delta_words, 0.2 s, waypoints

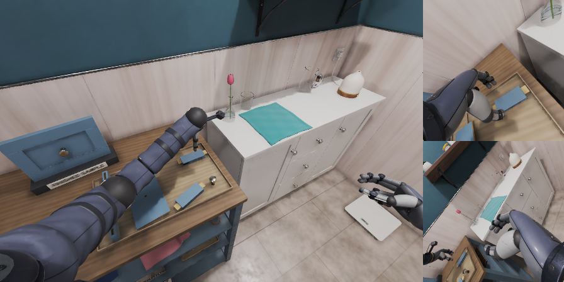R 427 442 294, -83 18 52, 55 15 82, 36, tips 15 21 125, 24 72 125, 6 73 126, -10 40 66, -22 39 59. L -86 553 581, -1 100 -3, 45 -2 -89, 62, tips 15 -9 124, 24 -85 126, 6 -85 125, -10 -40 66, -22 -39 60. Base. Head 16 43. Camera 667, 0 68 73, 100 0 0

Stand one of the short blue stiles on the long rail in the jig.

R left 7 up 16 near 48 tipaway 6 ccw 4 tipright 2 open 1t500500500i500500500r500500500l500500500 L right 6 down 31 away 8 tipnear 1 ccw 1 tipleft 3 close 1t500500500i500501500m500500500r500500500l500500500 B500500500
